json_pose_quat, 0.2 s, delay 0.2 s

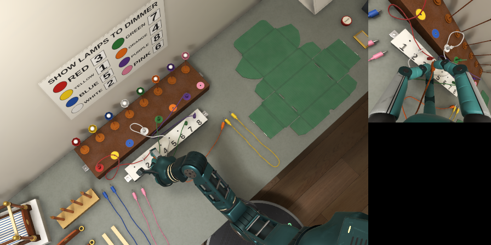R 561 -120 889, 55 -29 -78, -20 -96 22, 5, tips 0 -6 151, 16 9 152, -6 4 152. Base. Camera 352 89 2211, 13 -27 -96, -91 -41 0
{"arm": {"position": [0.561, -0.120, 0.889], "rotation": [0.136, 0.941, -0.061, 0.303], "gripper": 0.005, "thumb": [0.000, -0.006, 0.151], "index": [0.016, 0.009, 0.152], "middle": [-0.006, 0.004, 0.152]}, "base": [0.000, 0.000, 0.000]}

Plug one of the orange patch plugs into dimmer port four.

{"arm": {"position": [0.564, -0.149, 0.899], "rotation": [0.023, 0.957, -0.254, 0.135], "gripper": 0.018, "thumb": [0.000, 0.015, 0.138], "index": [-0.012, -0.007, 0.132], "middle": [0.021, -0.012, 0.129]}}
